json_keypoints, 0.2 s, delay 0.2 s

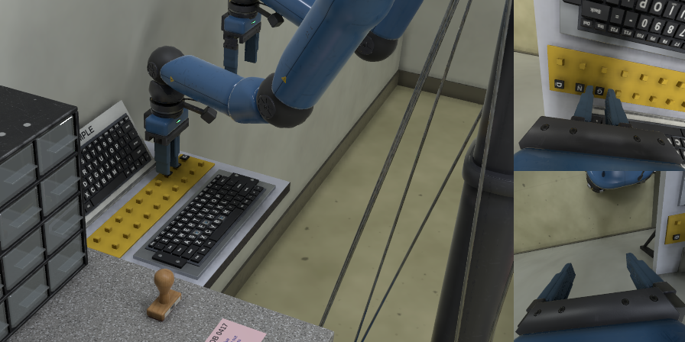R 511 -260 146, 0 0 -100, 0 100 0, 94. L 530 41 35, 0 0 -100, -1 100 0, 25. Base. Camera -233 1360 952, 33 -79 -52, -91 -42 5
{"right": {"points": [511.3, -259.9, 266.0, 511.2, -316.9, 146.0, 511.2, -202.9, 146.0]}, "left": {"points": [529.5, 41.3, 154.8, 529.7, 63.8, 34.9, 530.1, 19.1, 34.8]}, "base": [0.0, 0.0, 0.000]}

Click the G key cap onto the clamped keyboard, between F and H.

{"right": {"points": [511.2, -259.7, 266.1, 511.1, -316.7, 146.1, 511.1, -202.7, 146.1]}, "left": {"points": [529.4, 41.8, 144.7, 529.5, 64.3, 24.7, 529.9, 19.6, 24.6]}, "base": [-0.1, 0.0, 0.000]}
